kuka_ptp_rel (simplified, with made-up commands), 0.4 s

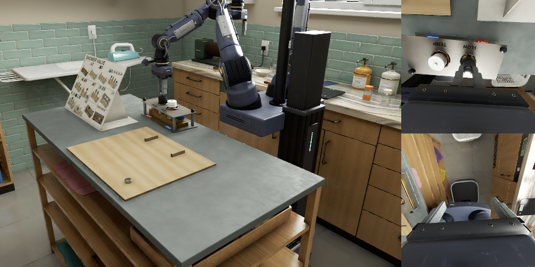R joints -42 10 -3 90 -15 92 39, 348 -81 366, 0 0 -100, 0 -100 0, 110. L joints -35 50 -99 113 46 62 9, 339 404 137, 1 -1 -100, 100 -6 1, 21. Torso joints 562. Base. Camera -947 1272 563, 70 -60 -38, -65 -76 1

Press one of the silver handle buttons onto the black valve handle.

L: PTP_REL {A1 1.00, A2 0.25, A3 1.61, A4 0.56, A5 0.94, A6 -1.44, A7 -0.49}
L: GRIP(10.8)
